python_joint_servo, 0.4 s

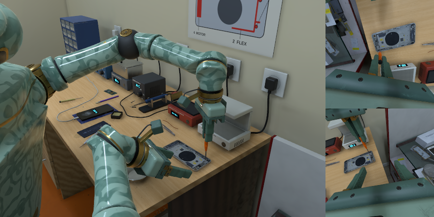R joints 100 20 -89 123 56 -95 -72, 555 43 82, 73 38 -56, 46 -89 1, 80. L joints 129 21 -113 70 -98 99 -155, 653 153 94, 0 0 -100, -21 98 0, 10. Torso joints 143. Base. Camera 520 -506 529, 0 89 -46, 100 -1 -2
right.servo_j([1.750, 0.357, -1.560, 2.148, 0.974, -1.653, -1.265])
right.gripper.move(0.080)
left.servo_j([2.248, 0.371, -1.972, 1.215, -1.704, 1.727, -2.703])
left.gripper.move(0.010)
torso.move(0.143)
base.move(0.000, 0.000, 0.000)

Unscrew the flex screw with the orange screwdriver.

left.servo_j([2.249, 0.370, -1.973, 1.211, -1.701, 1.727, -2.773])
left.gripper.move(0.000)
